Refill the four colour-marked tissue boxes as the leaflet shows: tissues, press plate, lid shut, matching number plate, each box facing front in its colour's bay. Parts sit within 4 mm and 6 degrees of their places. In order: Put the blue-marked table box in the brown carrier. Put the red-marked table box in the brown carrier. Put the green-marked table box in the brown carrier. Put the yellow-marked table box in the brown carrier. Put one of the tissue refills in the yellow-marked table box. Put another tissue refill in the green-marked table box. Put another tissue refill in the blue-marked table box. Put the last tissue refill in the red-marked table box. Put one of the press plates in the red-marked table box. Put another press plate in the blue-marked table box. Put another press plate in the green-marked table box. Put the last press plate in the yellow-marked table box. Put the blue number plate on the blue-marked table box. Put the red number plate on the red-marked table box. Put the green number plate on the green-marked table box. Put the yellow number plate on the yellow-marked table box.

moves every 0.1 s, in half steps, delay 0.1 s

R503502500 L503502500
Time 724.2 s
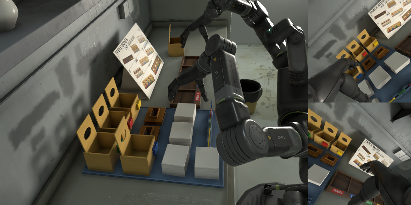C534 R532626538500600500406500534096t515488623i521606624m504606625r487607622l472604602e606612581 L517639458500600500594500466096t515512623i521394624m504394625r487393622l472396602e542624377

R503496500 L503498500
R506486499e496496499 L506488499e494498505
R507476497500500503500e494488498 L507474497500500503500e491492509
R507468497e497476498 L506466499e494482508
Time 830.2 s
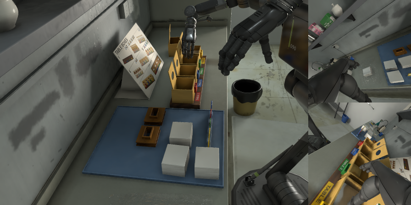C534 R536672627495600500479499402096t515487623i521605624m504607625r488607621l473603603e607602628 L547582403500600500598500518096t515512623i521394624m504394625r487393622l472396602e616583365

R497476449t500496498i500505497r500504498
R494490419i500504497
R493496399i500504497
R494498392499500502500i500504497l499504498
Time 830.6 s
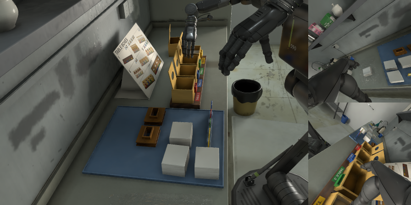C534 R535668614496600500479499402096t515482620i521607623m504613622r488613618l473603603e610599629 L547582403500600500598500518096t515512623i521394624m504394625r487393622l472396602e616583365

R492498388i500504497
R489498391i500504497l499504497
R488498390500498503500i500504497l499504497
R488500390i500504497
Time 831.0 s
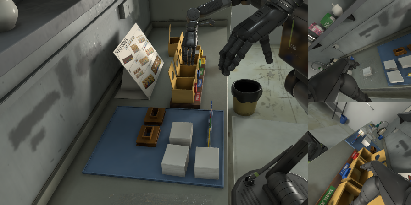C534 R533667590495600500480499402096t515482620i521608623m504613622r488613618l472608600e610599629 L547582403500600500598500518096t515512623i521394624m504394625r487393622l472396602e616583365

R486498392
R485498391499500502500
R484498392e456534486
R484500392500500503500e446534479
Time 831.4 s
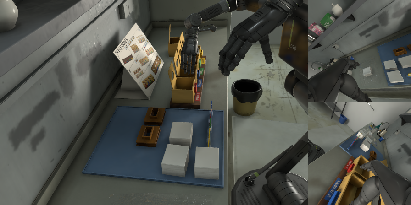C534 R530667566494600501480499402096t515482620i520608623m504613622r488613618l471610598e603606627 L547582403500600500598500518096t515512623i521394624m504394625r487393622l472396602e616583365

R482500391e441538472
R482502391500500503500e436540466
R481502393
R478502393500498503500
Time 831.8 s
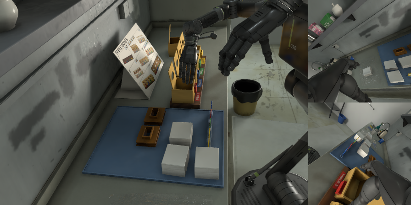C534 R526667543492600501480500402096t515482620i520608623m504613622r488613618l471610598e590614620 L547583403500600500598500518096t515512623i521394624m504394625r487393622l472396602e616583365

R478502393
R477504395500500503500
R475506394499500504500
R474508395
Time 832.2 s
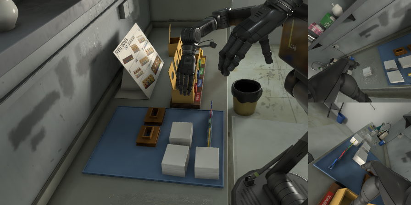C534 R521667519491600502481500402096t515482620i520608623m504613622r488613618l471610598e574622608 L547582403500600500598500518096t515512623i521394624m504394625r487393622l472396602e616583365

R474510395500500503500
R475514398e445514416
R475516398499498504500e450510415
R475518398499498504500
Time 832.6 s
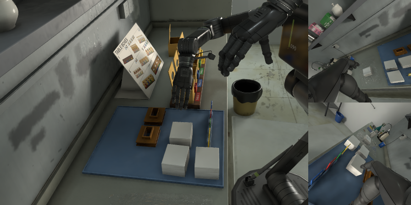C534 R516669496490599502481500402096t515482620i520608623m504613622r488613618l471610598e561628589 L547582403500600500598500518096t515512623i521394624m504394625r487393622l472396602e616583365

R476524399499500504500
R477526405501500506500
R483524424
R488520445
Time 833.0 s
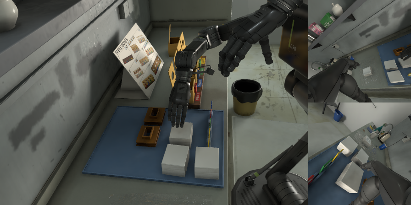C534 R510674474487599503482501402096t515482620i520608623m504613622r488613618l471610598e553631569 L547582403500600500598500518096t515512623i521394624m504394625r487393622l472396602e616583365

R493514468
R497508483
hold
R502502501
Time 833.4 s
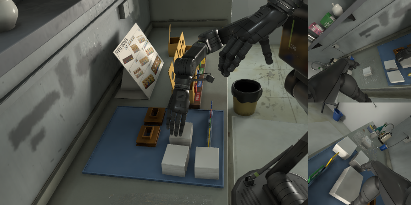C534 R509677467487599503482500402096t515482620i520608623m504613622r488613618l471610598e552632560 L547582403500600500598500518096t515512623i521394624m504394625r487393622l472396602e616583365

hold
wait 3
R502502504
R503502507
hold
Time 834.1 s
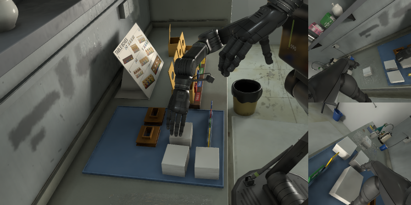C534 R509677468486599503482500402096t515482620i520608623m504613622r488613618l471610598e552632560 L547583402500600500598500518096t515512623i521394624m504394625r487393622l472396602e616583365

hold
hold
R503516502500498500500
R506534502
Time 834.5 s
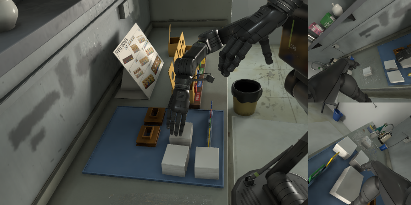C534 R509677468486599503482500402096t515482620i520608623m504613622r488613618l471610598e552632561 L547582402500600500598500518096t515512623i521394624m504394625r487393622l472396602e616583365

R504542501
R502538501
R500530503
R502518504
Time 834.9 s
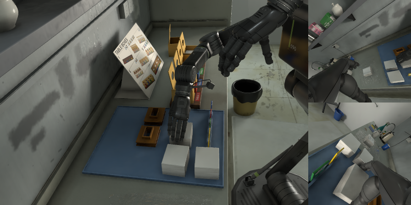C534 R509685468487599503483500401096t515482620i520608623m504613622r488613618l471610598e553636560 L547583402500600500598500518096t515512623i521394624m504394625r487393622l472396602e616583365

R502508504i501504497
Ri501505496
Ri501506495
Rt500504502i500495502m500497502r500497502l500497502
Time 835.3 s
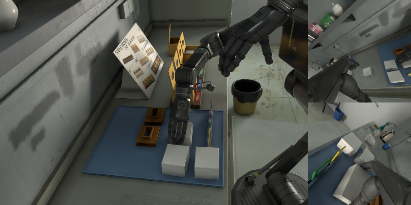C534 R510687468486599503483500401096t515482620i521611622m504613622r488613618l471610598e554637560 L547582402500600500598500518096t515512623i521394624m504394625r487393622l472396602e616583365

Rt500509504i500491505m500492504r500491503l501493505
Rt500509503i500489505m500488503r500487503l501490506
Rt500499499i500497501m500488501r500489501l500491506
Rt500499499i500499500m500495500r500496500l500496502
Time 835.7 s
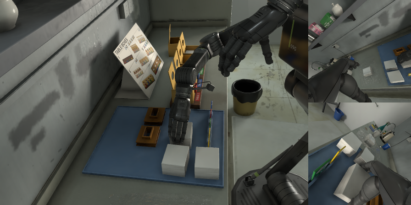C534 R510687468486599503483500401096t515486622i521606624m504603625r488602621l472602604e554637560 L547582403500600500598500518096t515512623i521394624m504394625r487393622l472396602e616583365

Rt499517505i500494502m500500501
Rt500535506i499486504m500498501r500501500
Rt500545504i499479505m500492501r500498501
R502502501t501541503i499477505m500489501r500492502
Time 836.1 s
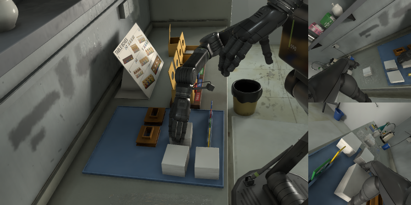C534 R509686468486599502483500402096t515491624i521606624m504603626r487603621l473596606e554637560 L547582403500600500598500518096t515512623i521394624m504394625r487393622l472396602e616583365

R500496503t501539502i500473505m500485500r500491502l499501500
R500488503i500474504
R500484503
R502486501
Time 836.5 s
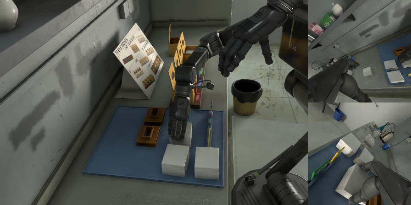C534 R509685468487599503483500401087t516497625i521599626m504598626r487598622l472597606e554636560 L547583402500600500598500518096t515512623i521394624m504394625r487393622l472396602e616583365

Rt500535501i500481503r500495500
hold
hold
Ri500479503m500489500r501493501
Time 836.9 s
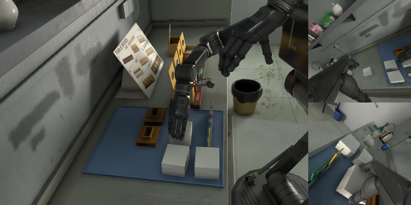C534 R509683468486599503483500401085t516498626i521600626m504598626r487598622l472597606e553635560 L547582403500600500598500518096t515512623i521394624m504394625r487393622l472396602e616583365

R502498504
R506486516e497486518
R506472533
R511460557
R515450575t499533501i499480503
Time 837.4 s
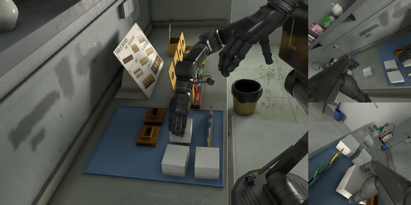C534 R510680471486599503483500402085t516498626i521599626m504597626r488597622l472597606e553633564 L547582402500600500598500518096t515512623i521394624m504394625r487393622l472396602e616583365

R516450588
R520452593
R520456596
R521460598
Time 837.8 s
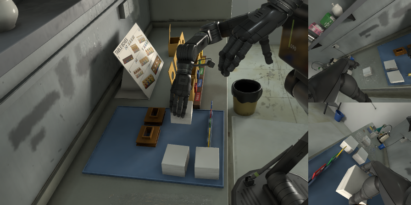C534 R513669489486599502483500402085t515497626i521599626m504597626r488597622l472597606e557628581 L547582403500600500598500518096t515512623i521394624m504394625r487393622l472396602e616583365

R522464600
R524468601e549466579
R524474601
R523478602
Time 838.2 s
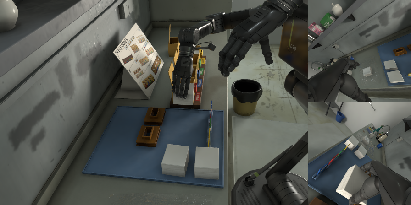C534 R517661511486599502483500402085t515497626i521599626m504597626r488597622l472597606e566623599 L547582403500600500598500518096t515512623i521394624m504394625r487393622l472396602e616583365

R525482602
R524484604
R524490604500502500500
R523496605
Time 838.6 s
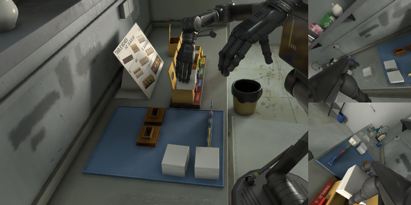C534 R522656533486599502483500401085t515497626i521599626m504597626r488597622l472597606e580616614 L547582403500600500598500518096t515512623i521394624m504394625r487393622l472396602e616583365

R523500602
R521502601501500498500
R521504604
R519508604
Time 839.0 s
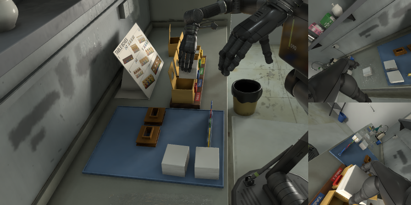C534 R526656556486599502482500402085t515497626i521599626m504597626r488597622l472597606e597608624 L547582403500600500598500518096t515512623i521394624m504394625r487393622l472396602e616583365

R519512604t501533501i500481503m501491500r499494500
R517514603
R514514604
R513514603
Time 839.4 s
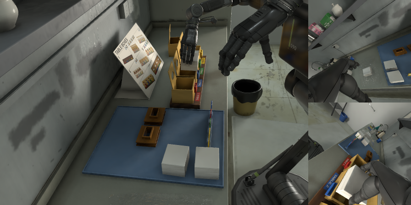C534 R530657579486599502482500402086t515497625i521599626m504596626r487596622l472597606e609599628 L547582403500600500598500518096t515512623i521394624m504394625r487393622l472396602e616583365

R511514601501502498500m500491500r500493501
R508514595
R507512579e506502502
R505508555e504506501
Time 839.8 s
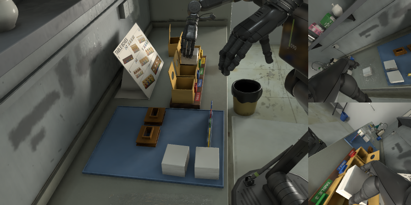C534 R532660601487599502481500402086t515497625i521599626m504596626r487596622l472597606e614595629 L547582403500600500598500518096t515512623i521394624m504394625r487393622l472396602e616583365

R503506534
R502504518
hold
hold
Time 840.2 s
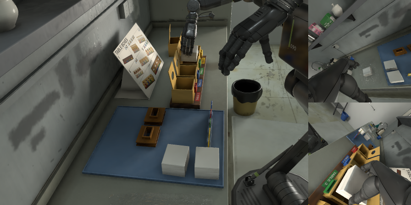C534 R533661610487599502481500402085t515497625i521599626m504596626r487596622l472597606e614596629 L547582403500600500598500518096t515512623i521394624m504394625r487393622l472396602e616583365

hold
hold
hold
R499500494
Rt500532501i499482502r501494501
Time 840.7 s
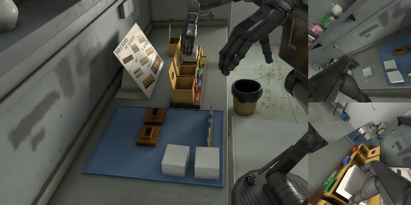C534 R533662610487599503481500402085t515497625i521599626m504596626r487596622l472597606e614596629 L547582403500600500598500518096t515512623i521394624m504394625r487393622l472396602e616583365

hold
hold
hold
hold
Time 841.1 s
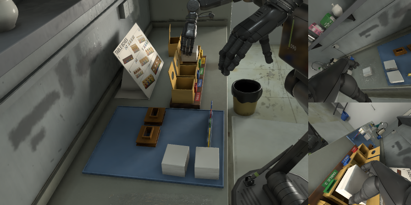C534 R532661610487599503481500402084t515498626i520597627m504596626r487596622l472597606e614596629 L547582403500600500598500518096t515512623i521394624m504394625r487393622l472396602e616583365

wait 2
R500506497499500502500
R497514498
R497524498
R500532497
R500536497
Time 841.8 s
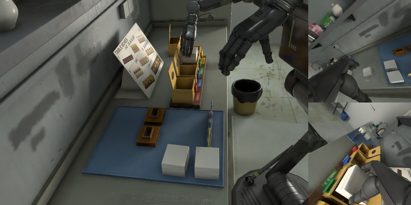C534 R532664610486599502481499402084t515498626i520597627m504596626r487596622l472597606e613597629 L547582403500600500598500518096t515512623i521394624m504394625r487393622l472396602e616583365

R500534497
R500526497
R501516498
hold
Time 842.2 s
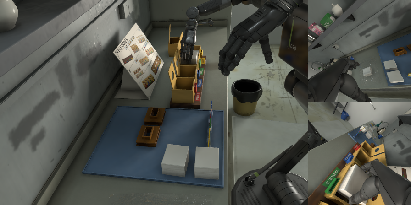C534 R532671610486599502481499402084t515498626i520597627m504596626r487596622l472597606e611598629 L547582403500600500598500518096t515512623i521394624m504394625r487393622l472396602e616583365

hold
hold
R500502497t500515502i500492502m500495500r500497500
Rt500499500i500499500m500499500r500500501
Ri500499500m500501500r500501500l500501500
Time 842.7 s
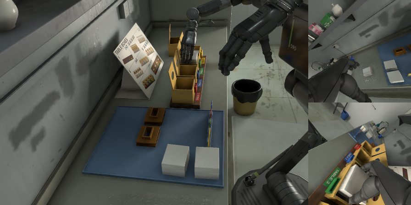C534 R532672610486599502481499402085t515497626i521598626m504597626r487597622l472597606e611599629 L547582403500600500598500518096t515512623i521394624m504394625r487393622l472396602e616583365

Rt500501500i499500500m500502500r500501500l500502499
R501500498t500502500i500501500m500502500r500502500l500502499
Rt500501500i500501500m500502500r500503500l500503498
Rt499500500i500501500m500503500r500503500l500503498
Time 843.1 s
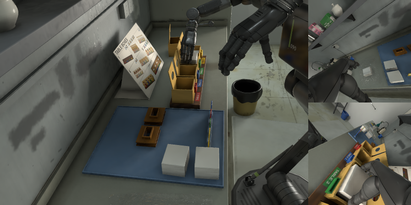C534 R532672610486599502481499402093t515493624i520601626m504599626r487599623l472598606e611599629 L547582403500600500598500518096t515512623i521394624m504394625r487393622l472396602e616583365

hold
Rt500498500m500504500r500504500l499506497
Rt500497499i501502499r500504499
Rt500497499i501503499m500503499
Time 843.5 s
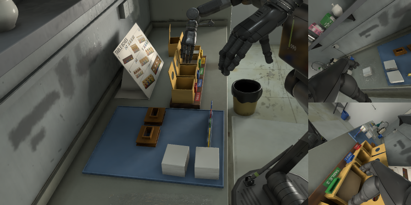C534 R532672610486599502481499402095t515492624i520601626m504603626r487603623l473599605e611599629 L547582403500600500598500518096t515512623i521394624m504394625r487393622l472396602e616583365

Ri501504499
Rt500499500r500501500
Rt500499500i500503499
hold
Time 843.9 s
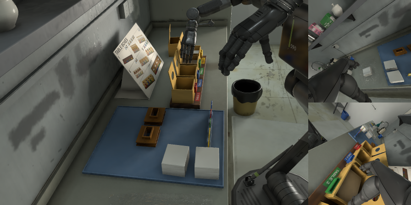C534 R532672610486599502481499402096t515489623i521604625m504606625r487606622l472604603e611599629 L547582403500600500598500518096t515512623i521394624m504394625r487393622l472396602e616583365

hold
Rt500499500
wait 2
R498492486
R497486470
R493488451
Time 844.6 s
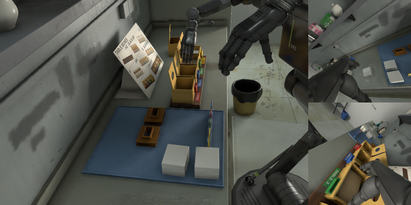C534 R532671609486599502481499402096t515488623i521605625m504606625r487606622l472604603e611599629 L547582403500600500598500518096t515512623i521394624m504394625r487393622l472396602e616583365

R492498435
R495518445
R496534465
R497544483
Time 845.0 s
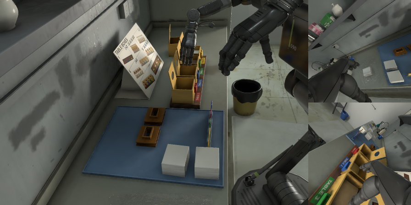C534 R531671597486599502481500402096t515488623i521605624m504606625r487606622l472604603e610599629 L547582403500600500598500518096t515512623i521394624m504394625r487393622l472396602e616583365

R501548496
R501538498
R501522498
R499508494
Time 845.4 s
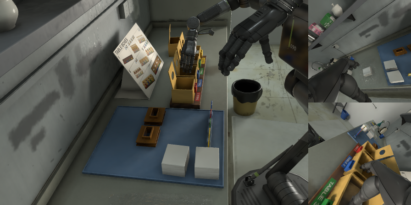C534 R530680595486599502481499402096t515488623i521605624m504606625r487606622l472604603e608602628 L547582403500600500598500518096t515512623i521394624m504394625r487393622l472396602e616583365

R497502490
hold
R498500496
R500490500t501501501
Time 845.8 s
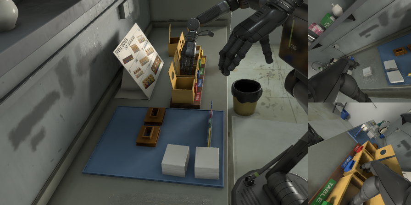C534 R530681594486599502481500402096t515487623i521605624m504606625r487606622l472604603e607603628 L547582403500600500598500518096t515512623i521394624m504394625r487393622l472396602e616583365

R500482500
R501486498
R501494498t500499500
hold
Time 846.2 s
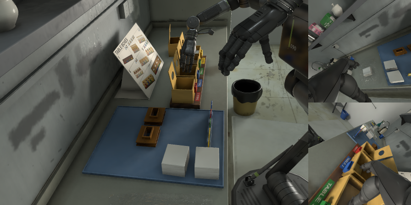C534 R530678594486599502481499402096t515489623i521605624m504606625r487606622l472604603e608602628 L547582403500600500598500518096t515512623i521394624m504394625r487393622l472396602e616583365

hold
hold
R500480500
R500460497t500497498i500504498m500503498r500503498l500503498
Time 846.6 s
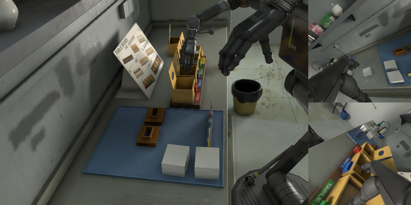C534 R530678594486599502481499402096t515488623i521605624m504606625r487606622l472604603e608602628 L547582403500600500598500518096t515512623i521394624m504394625r487393622l472396602e616583365

R501456488t500493496i500507496m500507496r500507496l501504497
R499464474t500494497m500506497l500504497
R494476447l500503498
R491490417
